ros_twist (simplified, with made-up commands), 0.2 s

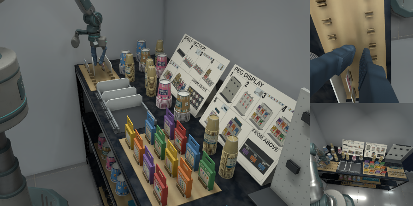R 553 274 100, 0 -1 -100, -90 43 -1, 13. Base. Camera 255 -1256 746, 34 79 -51, 92 -38 2

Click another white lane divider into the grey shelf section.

twist: {linear: {x: -0.020, y: 0.241, z: -0.002}, angular: {x: 0.00, y: 0.00, z: 0.74}}
gripper: {position: 0.013}
cmd_vel: {linear: {x: 0.000, y: 0.000}, angular: {z: 0.00}}
